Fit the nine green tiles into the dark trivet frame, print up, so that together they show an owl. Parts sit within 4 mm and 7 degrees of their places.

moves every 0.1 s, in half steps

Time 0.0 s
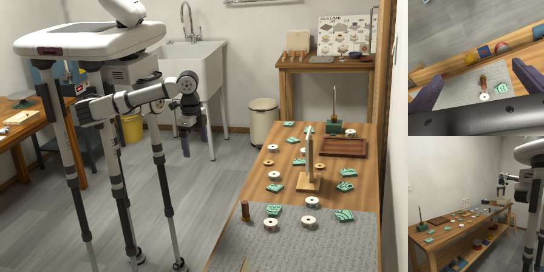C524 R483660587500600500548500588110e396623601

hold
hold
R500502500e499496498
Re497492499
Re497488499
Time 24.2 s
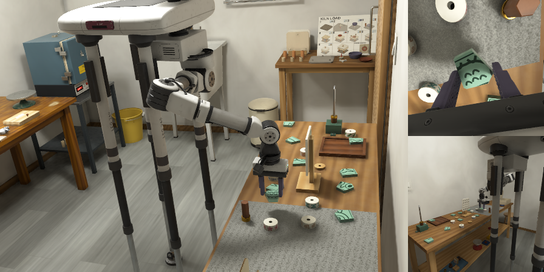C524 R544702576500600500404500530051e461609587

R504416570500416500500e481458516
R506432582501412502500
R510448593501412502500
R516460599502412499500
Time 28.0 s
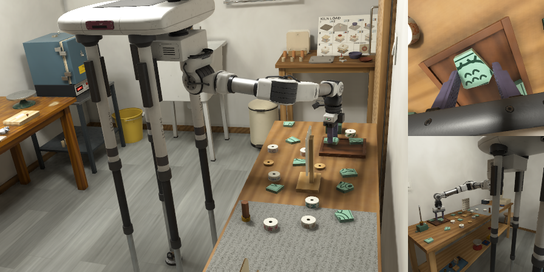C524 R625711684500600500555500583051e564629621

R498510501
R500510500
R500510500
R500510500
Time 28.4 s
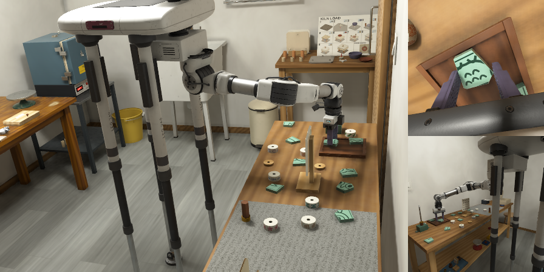C524 R625713684500600500555500583051e564630621

R500510500
R500510500
R500508500
hold
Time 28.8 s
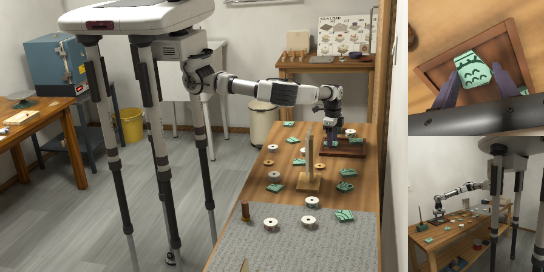C524 R625715684500600500555500583051e564632622

R500502500500500500510
R499502498500500500507
hold
hold
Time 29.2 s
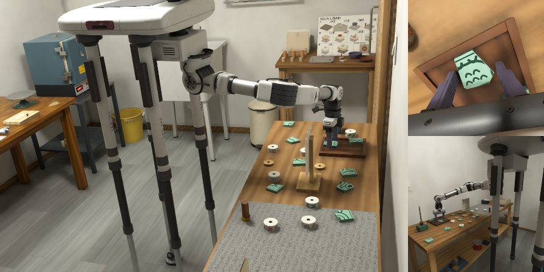C524 R625715683500600500555500583061e564632621

hold
hold
hold
hold
R501486502
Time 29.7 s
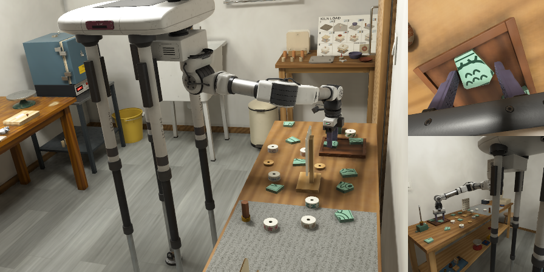C524 R624715684500600500555500583058e564632621

R499470503500502500508
R488450507500506500500
R471440517500514500500
R441454537500522500500e492476486
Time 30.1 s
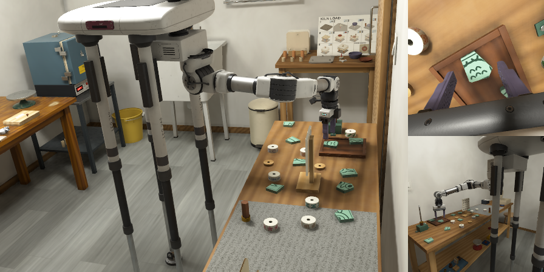C524 R622706685500600500560500580066e563626620

R413474553500528500500e491490489
R401490560500532500500
R400496563502532499500
R404502558500528500500
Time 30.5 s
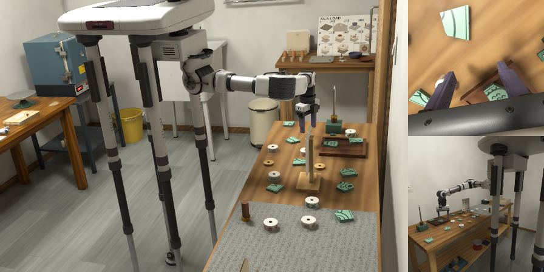C524 R601702698501600500576500565066e562624618

R416504551500524500500
R441514537500518500500
R462526522501512502500
R483526510501506502500
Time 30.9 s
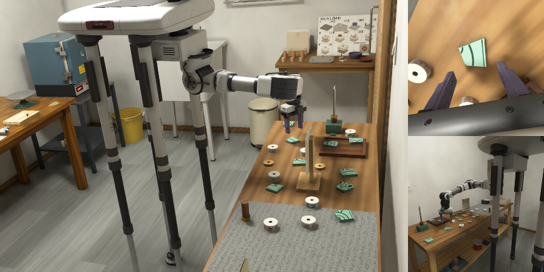C524 R587706706500600500585500553066e564626621

R495520503
R500512500
hold
hold
hold
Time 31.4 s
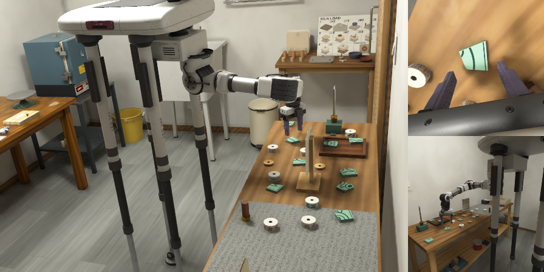C524 R587708706500600500585500553066e564628622

R500518500
R499536498500500500494
R499542498
R500536500
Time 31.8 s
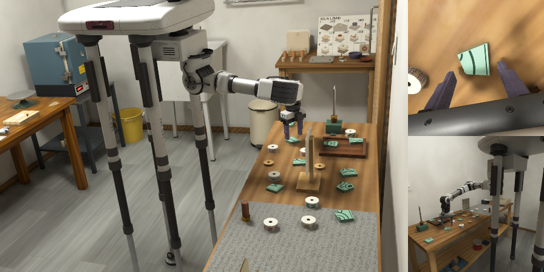C524 R587713706500600500585500553066e565631622

R498526501
R500516500
R500508500
R500504500500500500460
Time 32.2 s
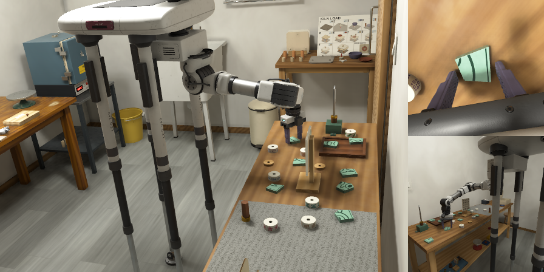C524 R587718706500600500585500553060e565633623

R498500501500500500460
R499500503500500500460
R499500503500500500490
R500500500500500500490
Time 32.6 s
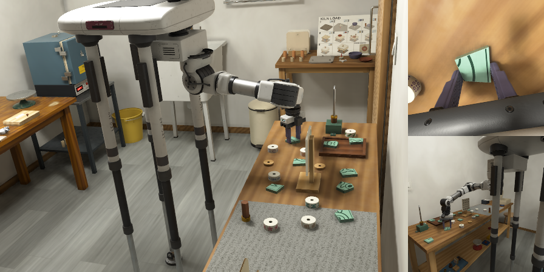C524 R587718707500600500585500553045e565633623

R500500500500500500490
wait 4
R500486500
R502470499
R510446494500506500500
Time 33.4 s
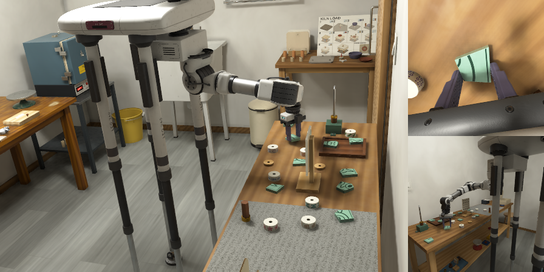C524 R587714706500600500585500553045e565631623

R526430485500516500500
R559440466500528500500e487474478
R591460449500536500500e489486481
R606480440500538500500e492494491
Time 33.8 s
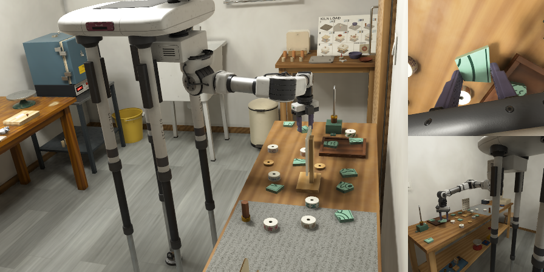C524 R602703698500600500594500533045e563626619

R610492438500538500500e500500500
R610500438499540498500e503510505
R610502438499540498500e510510513
R610502438499538498500
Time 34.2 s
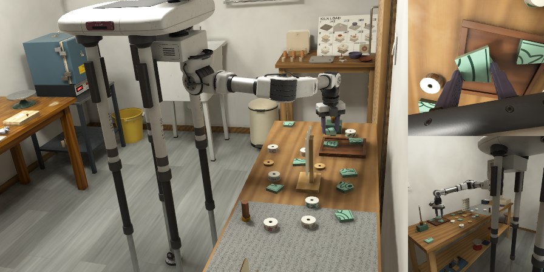C524 R626703685500600500600500504045e563627620

R608504439500538500500
R599506444499536498500
R582516454499530498500
R555530471499520498500
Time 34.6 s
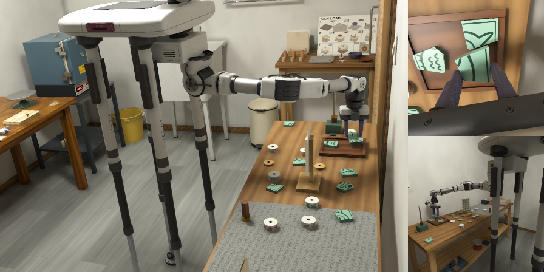C524 R646704673500600500598500479045e568630628

R529538483499510498500
R510532494499504498500
R502520499
hold
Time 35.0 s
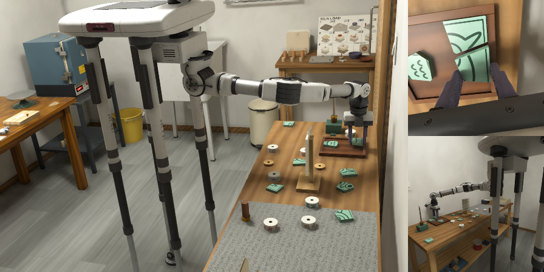C524 R648710672500600500597500476045e569633630

hold
R499500503
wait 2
R500500500
R502502499
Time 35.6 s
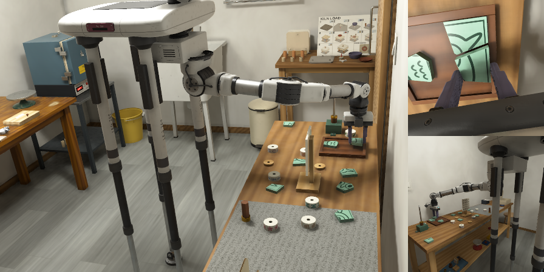C524 R648710672500600500597500476045e569634631

R503504501
R501508502
R501510502
R500510500
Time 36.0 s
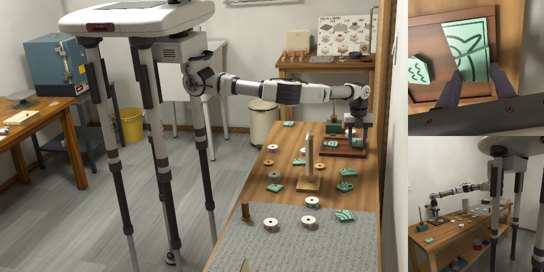C524 R648712673500600500597500476045e570635631

R500510500
R499510498
R500510500
R500508500
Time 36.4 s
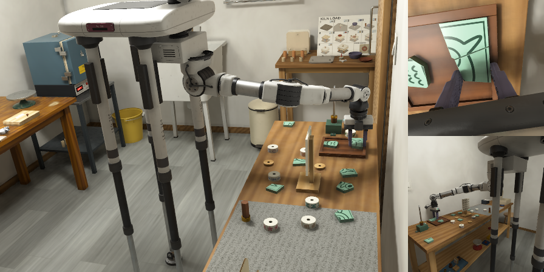C524 R648714673500600500597500476045e570636632

R500504500
R501502497500500500510
R501500497500500500507
R500500500
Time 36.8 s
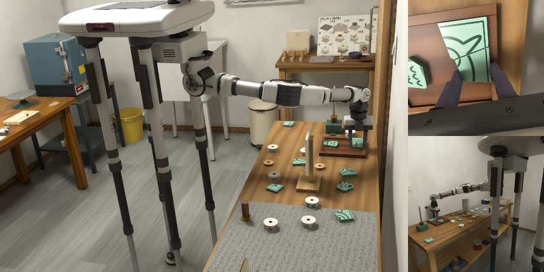C524 R648715672500600500597500476052e570636632

hold
hold
hold
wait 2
R500486500
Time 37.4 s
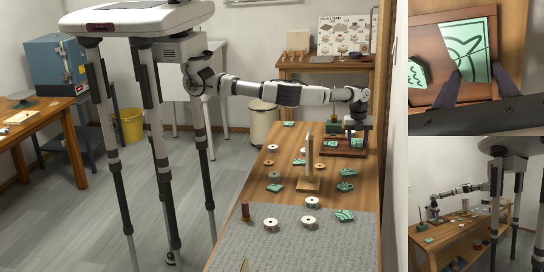C524 R648715672500600500597500476052e570636632

R498470501500502500514
R485452506500508500500
R468442516500516500500
R441454534500532500500
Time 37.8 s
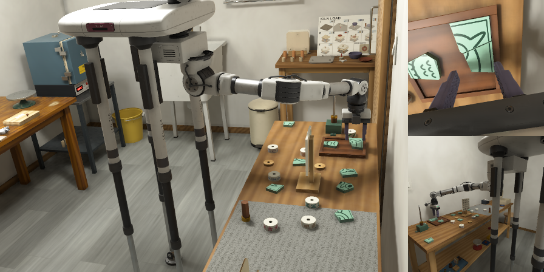C524 R645706674501600500596499470063e568631628

R414474550500546500500
R402488562500552500500
R401496569500554500500
R405500576500556500500
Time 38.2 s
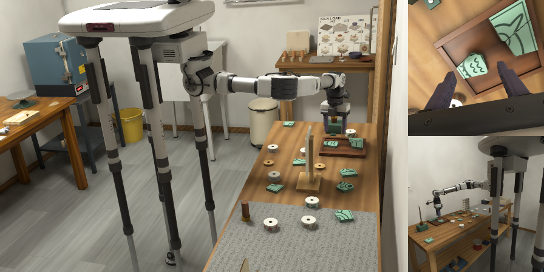C524 R625702687501600500578499438066e564626622

R411502582501556502500
R418500590501556502500
R424500595500554500500
R430500599500554500500
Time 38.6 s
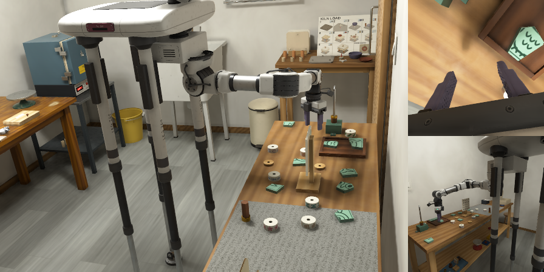C524 R609702703500600500551500414066e567624627

R438500603500556500500
R447500607502556499500
R453500611502554499500
R459500612501554502500
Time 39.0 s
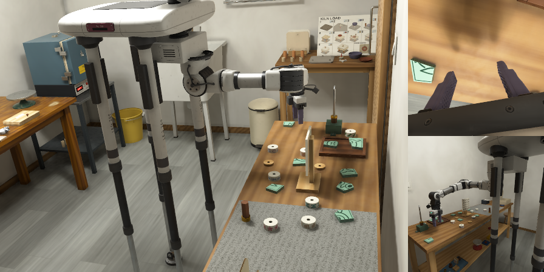C524 R595702729501600500508500400066e575625642

R466502612501554502500
R475502607500550500500
R483504593500542500500
R489514569502528499500
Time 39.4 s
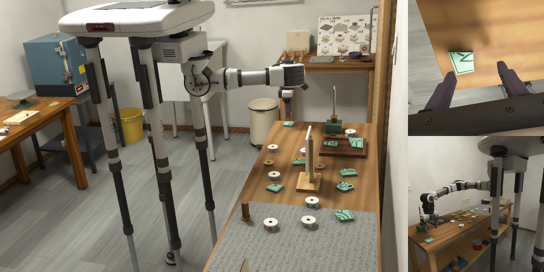C524 R589702749500600499475499403066e579628663

R495526542502514499500
R497528518
R500520504
R502510499
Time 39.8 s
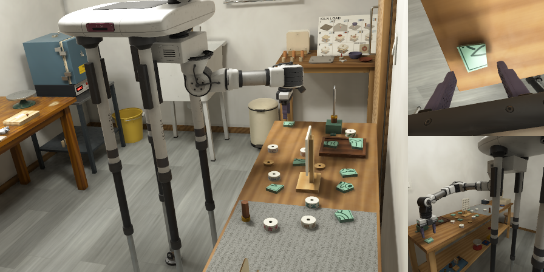C524 R588708757500600500465500406066e579631669

hold
hold
R500500500
R500502500
R500518500
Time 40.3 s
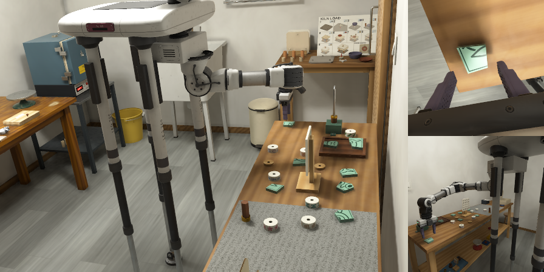C524 R588708757500600500466500406066e579631669

R498534501500500500494
R498540501
R500536500
R500526500
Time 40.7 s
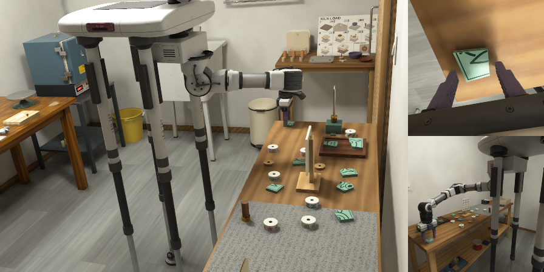C524 R588716757500600500466500406060e579635670

R500516500
hold
R500502500500500500460
R503500501500500500460
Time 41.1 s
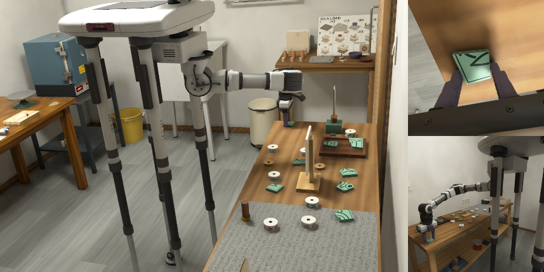C524 R588718757500600500466500406045e579636670

R503500501500500500460
R502500499500500500490
R500500500500500500490
R500500500500500500490
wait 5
R500488500
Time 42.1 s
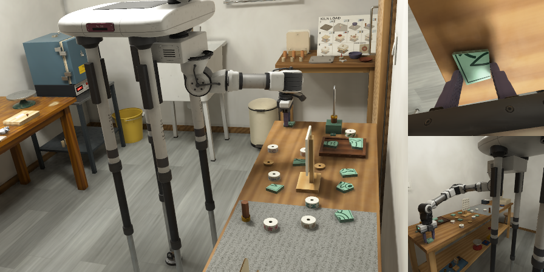C524 R589718757500600500466500406045e579636670

R501470497500498500500
R503448489500492500500
R509434476500482500500
R521440444500466500500
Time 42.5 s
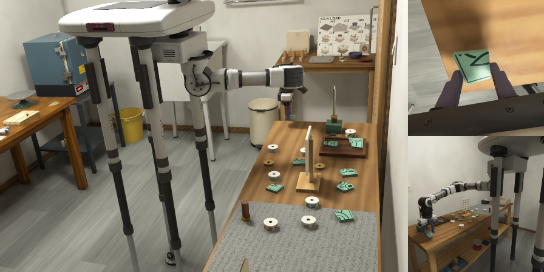C524 R590706753500600500475500403045e579631667

R531458410498452501500e492474414
R537478393498446501500e485486402
R538492387498446501500
R538498387500446500500
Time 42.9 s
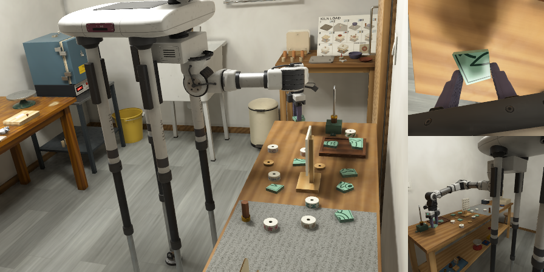C524 R598702730500600500515500401045e576626647

R537500386501446502500
R537500386498446501500
R538500387498446501500
R538500387500444500500
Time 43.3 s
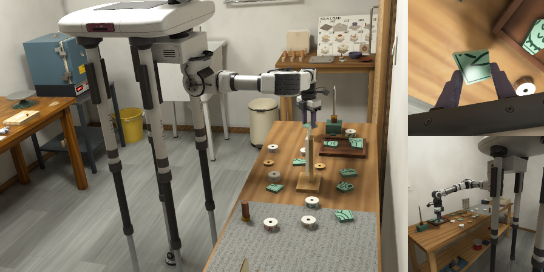C524 R606702705500600500553500415045e568625628

R540500386500444500500
R540500386500446500500
R537500388500446500500
R532508400498452501500
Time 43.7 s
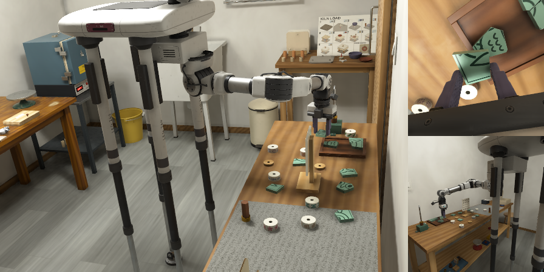C524 R613702684500600500579500439045e559624614

R526516418498460501500
R517528446500474500500
R510536473500486500500
R504530491
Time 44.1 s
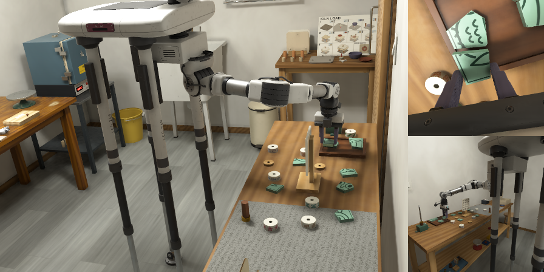C524 R617709671500600500590500457045e555626610

R500518500
R500506500
R500502500
hold
hold
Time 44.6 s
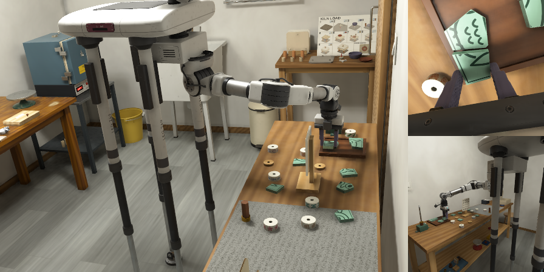C524 R617710671500600500590500457045e555628610

hold
R498502501
R497508499500502500500
R497510499
R499510498
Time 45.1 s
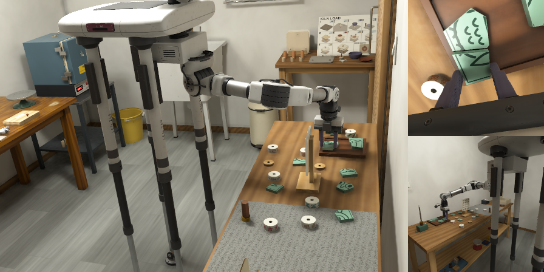C524 R617712671500600500590500456045e555628610

R500510500
R500510500
R500510500
R500510500
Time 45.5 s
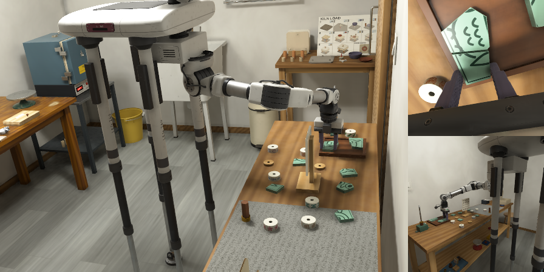C524 R617714671500600500590500456045e555629610

R500508500
R500504500500500500510
R500500500500500500507
hold
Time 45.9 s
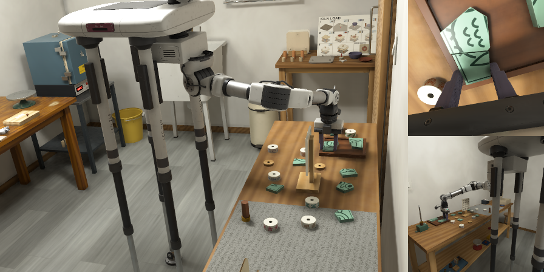C524 R617715671500600500590500456045e555630610

hold
hold
hold
hold
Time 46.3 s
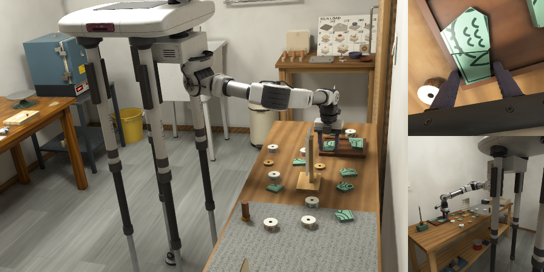C524 R617715671500600500590500456054e555630610

hold
hold
hold
R500488500
R499472498500498500526
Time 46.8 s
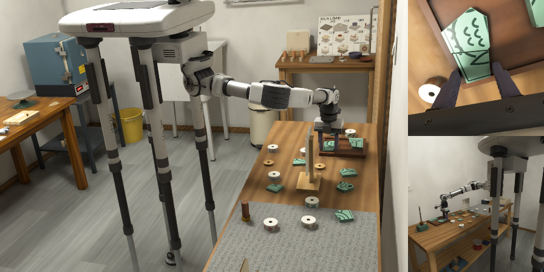C524 R617714671500600500590500456052e555629610

R501454490500494500500
R504446475500490500500
R509454444500482500500
R512472414500474500500e464490466
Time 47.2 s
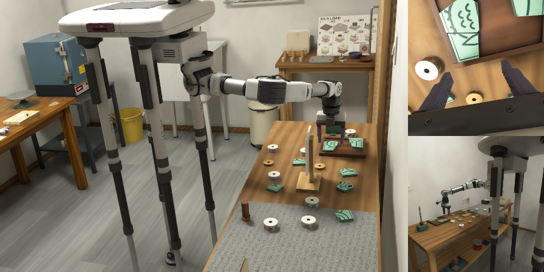C524 R618703662500600499594500466078e552624607

R517486398502472499500e460502463
R516496393501472502500
R515502394501472502500
R514504397500472500500
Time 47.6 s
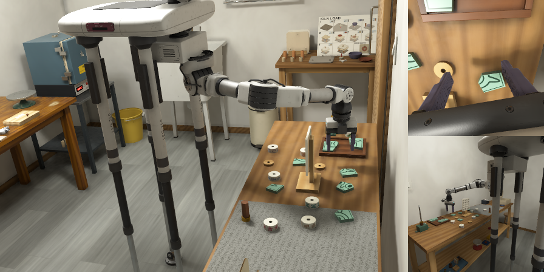C524 R621702642500600500599500484078e544624600

R515502406500474500500
R512504421498478501500
R507514445498486501500
R504526467499492498500
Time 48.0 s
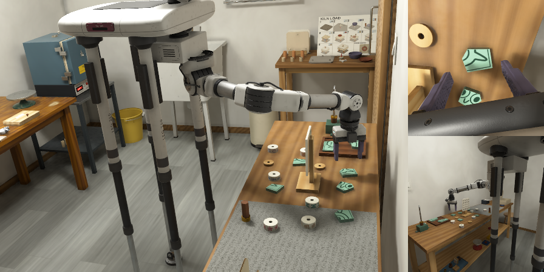C524 R624704624500600500600500501078e540626597

R503526485
R502520496
R501510502500500500500
hold
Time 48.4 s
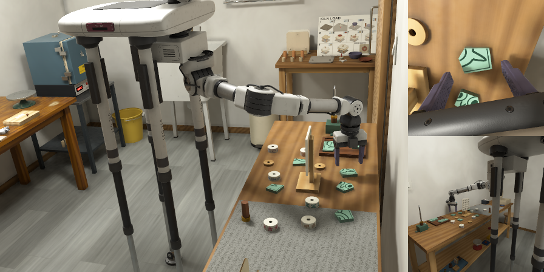C524 R624708623500600500600500502078e540628597

hold
R500518500
R500536500500500500494
R499542503
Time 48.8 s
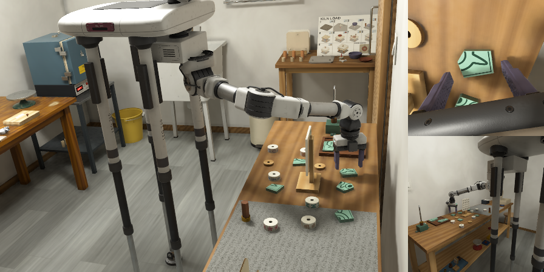C524 R624712623500600500600500502078e540630597

R500536500
R500526500
R500516500
R500506500
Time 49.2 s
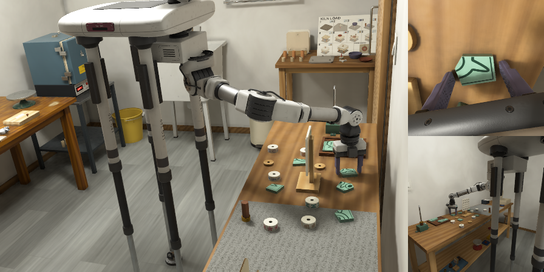C524 R624718623500600500600500502072e541633598

R500502500500500500460
R499500498500500500460
R501500497500500500460
R501500497500500500490
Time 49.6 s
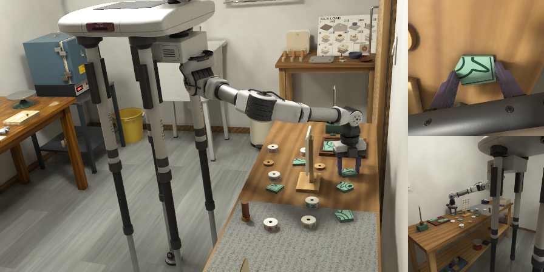C524 R624718623500600500600500502057e541633598

R500500500500500500490
R500500500500500500490
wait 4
R500486500
R501470502
R504446511500506500500
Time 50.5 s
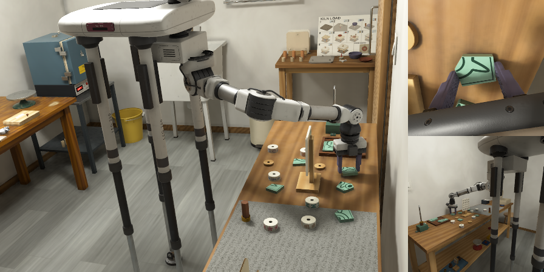C524 R624715623500600500600500502057e541632598

R513432530500512500500
R530440563500518500500
R544460595498522501500
R553480610498524501500
